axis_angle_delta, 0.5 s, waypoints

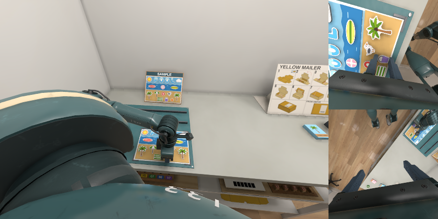R 408 -85 505, 0 0 -100, 0 100 0, 110. L 292 242 15, 0 0 -100, -76 -65 0, 30. Base. Head 45 42. Camera 88 59 548, 53 52 -67, 71 -71 0

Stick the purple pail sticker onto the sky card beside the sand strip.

right position: 0.0 0.0 0.0
left position: 0.0 0.0 0.6; rotation: -0.22 -0.88 0.42 0.1; gripper: 4.5
base: 0.0 0.0 0.0
